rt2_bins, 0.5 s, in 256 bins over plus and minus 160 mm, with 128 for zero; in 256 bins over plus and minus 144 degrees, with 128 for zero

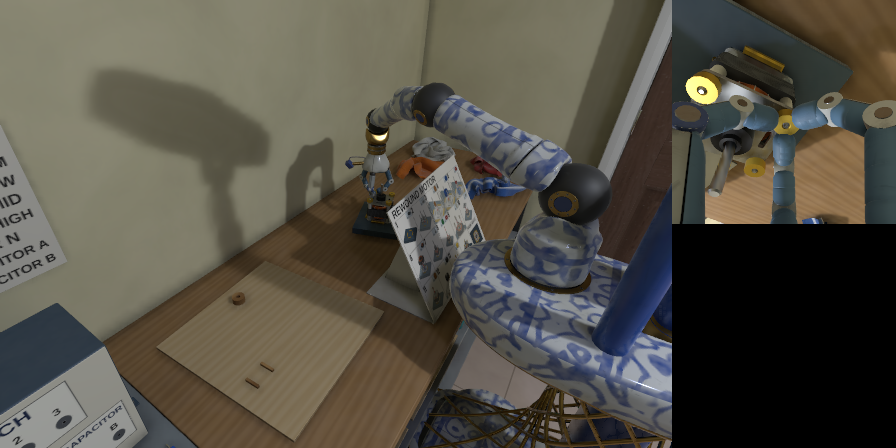R 616 -265 96, 0 -1 -100, 28 -96 1, 14, tips 0 -14 132, 14 7 132, -13 8 132. Base. Camera 65 734 681, 49 -69 -53, -82 -58 0

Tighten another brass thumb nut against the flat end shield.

0 128 128 128 128 128 104 255 128 132 124 123 126 122 133 125 121 128 128 128
